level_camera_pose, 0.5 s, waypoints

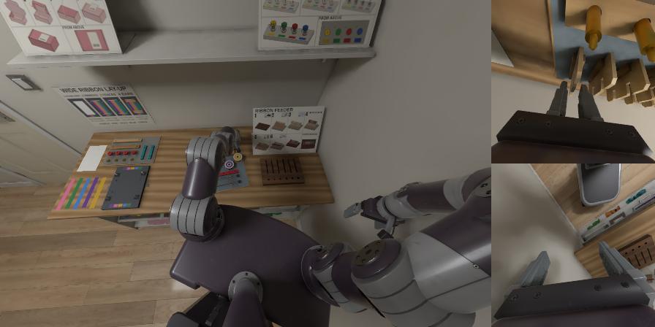R 417 605 129, 0 100 0, -93 0 36, 94. L -93 850 716, -14 77 63, -98 -1 -22, 24. Base. Head 21 59. Camera 913, 0 86 51, 100 0 0
R604651282500600500407500536094 L477713429486577563402499478024 B500500500 E500500

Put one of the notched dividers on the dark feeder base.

L477713429486576563402500478000
